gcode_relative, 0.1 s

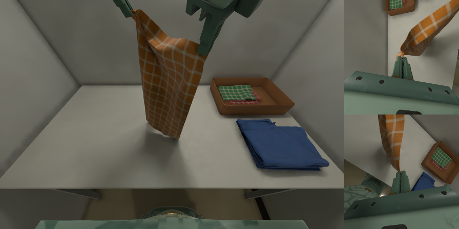R 404 -67 470, 40 5 -91, 71 -64 28, 2. L 558 117 508, 36 -32 -88, -89 18 -43, 3. Base. Head 0 49. Camera 152 0 553, 66 0 -75, 0 -100 0

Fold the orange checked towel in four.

T1 G91 G1 X-1.9 Y0.9 Z1.3 A-0.6 B0.1 C-0.6 S0.9
T2 G91 G1 X-0.9 Y1.2 Z-1.3 A0.6 B-0.9 C-2.4 S5.7
